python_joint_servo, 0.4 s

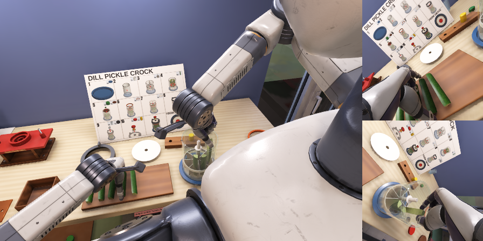R joints 116 5 -113 118 90 -94 109, 387 -45 166, -23 -40 -89, 96 -22 -15, 5, tips 15 32 124, 15 62 126, 6 43 69, -10 41 61, -21 40 56. L joints 33 69 -55 129 36 -59 50, 452 250 32, 0 0 -100, -97 23 0, 71, tips 15 12 123, 15 -104 124, 6 -43 74, -10 -40 66, -21 -39 59. Torso joints 749. Base. Camera 2 203 621, 72 -29 -63, -39 -92 -2
right.servo_j([2.031, 0.082, -1.977, 2.065, 1.566, -1.644, 1.911])
right.gripper.move(0.005)
right.move_thumb(0.015, 0.032, 0.124)
right.move_index(0.015, 0.062, 0.126)
right.move_middle(0.006, 0.043, 0.069)
right.move_ring(-0.010, 0.041, 0.061)
right.move_little(-0.021, 0.040, 0.056)
left.servo_j([0.569, 1.208, -0.962, 2.243, 0.625, -1.026, 0.871])
left.gripper.move(0.071)
left.move_thumb(0.015, 0.012, 0.123)
left.move_index(0.015, -0.104, 0.124)
left.move_middle(0.006, -0.043, 0.074)
left.move_ring(-0.010, -0.040, 0.066)
left.move_little(-0.021, -0.039, 0.059)
torso.move(0.749)
base.move(0.000, 0.000, 0.000)

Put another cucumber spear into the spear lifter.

right.servo_j([1.991, 0.062, -2.013, 2.057, 1.525, -1.627, 1.938])
right.gripper.move(0.003)
right.move_thumb(0.015, 0.034, 0.124)
right.move_index(0.015, 0.059, 0.125)
right.move_middle(0.006, 0.043, 0.070)
right.move_ring(-0.010, 0.041, 0.062)
left.servo_j([0.555, 1.202, -0.968, 2.233, 0.605, -1.014, 0.876])
left.move_index(0.015, -0.106, 0.123)
left.move_middle(0.006, -0.044, 0.074)
left.move_ring(-0.010, -0.040, 0.065)
